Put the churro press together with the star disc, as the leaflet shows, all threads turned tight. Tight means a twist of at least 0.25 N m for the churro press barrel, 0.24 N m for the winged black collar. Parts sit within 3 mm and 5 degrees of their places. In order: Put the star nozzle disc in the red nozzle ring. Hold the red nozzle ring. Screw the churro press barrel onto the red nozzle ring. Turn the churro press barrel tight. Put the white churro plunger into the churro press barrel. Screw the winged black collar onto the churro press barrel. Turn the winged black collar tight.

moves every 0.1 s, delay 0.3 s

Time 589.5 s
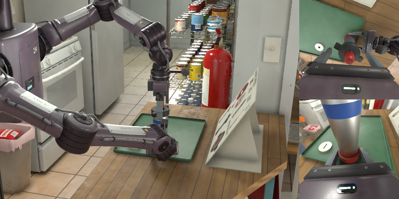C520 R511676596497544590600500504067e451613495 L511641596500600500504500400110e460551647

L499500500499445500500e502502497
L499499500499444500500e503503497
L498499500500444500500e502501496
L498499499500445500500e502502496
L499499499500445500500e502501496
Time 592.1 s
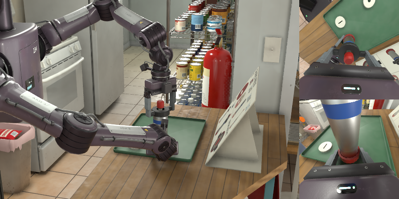C520 R511676596497544590600500503067e451613495 L511641595500600500586500551099e460551647

L499499500500556500500e500497495
L499499500500553500500e503504498
L499499500500539499500
L499499500500525499500
L499499499501520499500
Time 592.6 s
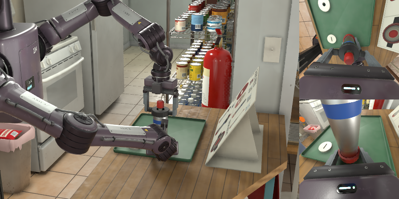C520 R511676596497544590600500503067e451613495 L511641595500600500586500449099e458546644

L499499499501519499500e502502496
L499499500500518499500e503506500
L499499500500518499500
L499499500500518499500
L499499499501518499500
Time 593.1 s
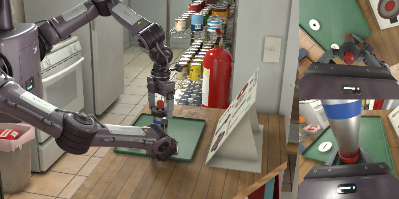C520 R511676596497544590600500503067e451613495 L511641595500600500553500415099e458546644

L499499499501518499500e502501496
L499499499500518499500e504506500
L499499500500518499500
L499499500500521499500
L499499500500534499500e502502497
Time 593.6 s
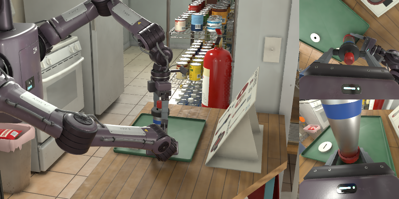C520 R511676596497544590600500503067e451613495 L511641595500600500520500402099e458546644

L499499499501546499500
L499499499501539499500e501499495
L499499500500526499500e503505499
L499499500500519499500
L499499500500518499500
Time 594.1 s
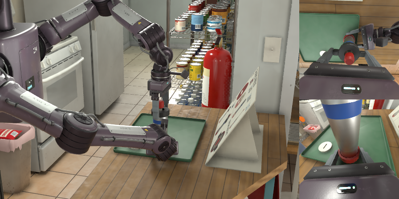C520 R511676596497544590600500503067e451613495 L511641595500600500460500408099e458546644

L499499500500518499500
L499499499500521499500e502502497
L499499499500534499500e503504498
L499499500500548499500e503504499
L499499500500554499500e502502498
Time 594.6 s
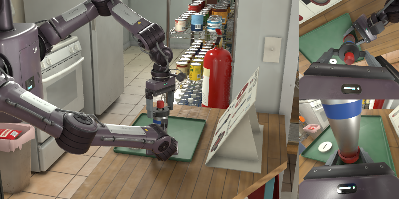C520 R511676596497544590600500503067e451613495 L511641596500600500428500430099e458546644

L499499500500555499500e502503498
L499499499500556499500
L499499499500552499511
L499499499500532499500
hold
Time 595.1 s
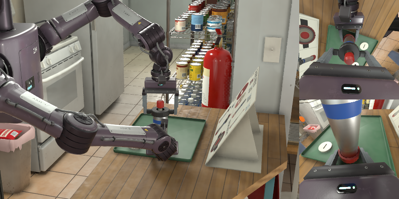C520 R511676596497544590600500503067e451613495 L511641596500600500402500517099e458547644

hold
L499499500500496500500
L499499500500476500500
L498500499500455500500
L498500500500446500500
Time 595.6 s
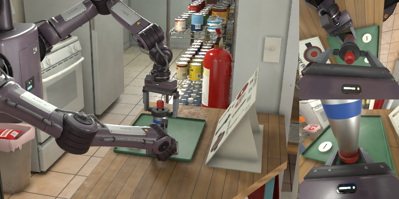C520 R511676596497544590600500504067e451613495 L511641595500600500415500553110e457544643

L498499500500445500500
L499499499500444499500
L499499499500444499500
L498499499500445500500e503504498
L498500500500447500500
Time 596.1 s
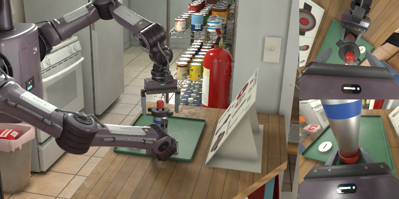C520 R511676596497544590600500504067e451613495 L511641596500600500405500468110e459550646

L498499499500460500500e502502497
L498500500500475500500e500496495
L499499499500481499500
L499499499500482500500
L498499500500482500500
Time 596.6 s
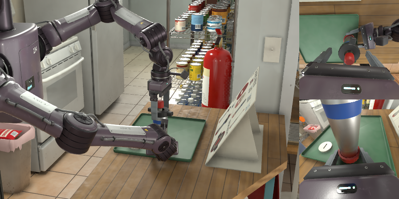C520 R511676596497544590600500504067e451613495 L511641596500600500467500406110e460553647

L498499500500482500500e502502498
L499499499500482500500
L499499499500482500500e501498495
L498500499500482500500e500496495
L499499499500482499500
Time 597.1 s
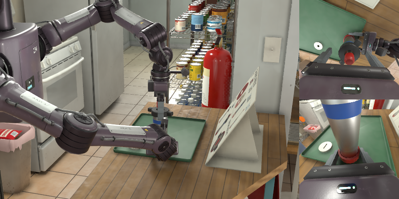C520 R511676596497544590600500504067e451613495 L511641596500600501502501400110e460553647

L499499500500482500500
L498499500500479500500
L498499500500466500500e501499496
L498499500500455500500
L499499499500462499500e502503498
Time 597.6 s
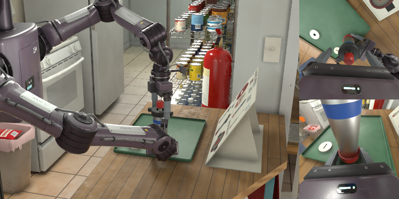C520 R511676596497544590600500504067e451613495 L511641596500600500537500407110e460552647

L499500499500474500500e501499496
L499499499500480500500e500496494
L498499499500482500500
L498499500500482500500
L499499500500479500500
